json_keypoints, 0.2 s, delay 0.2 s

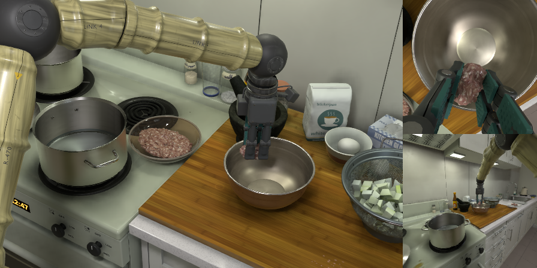R 785 -394 152, -1 1 -100, -87 -50 0, 29. Camera -198 -758 964, 71 36 -60, 47 -88 2
{"arm": {"points": [785.3, -395.3, 272.4, 805.6, -382.2, 152.4, 763.4, -406.4, 152.4]}}

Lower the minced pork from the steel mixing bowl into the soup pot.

{"arm": {"points": [784.9, -393.7, 276.1, 805.5, -380.9, 156.1, 763.4, -404.9, 156.1]}}
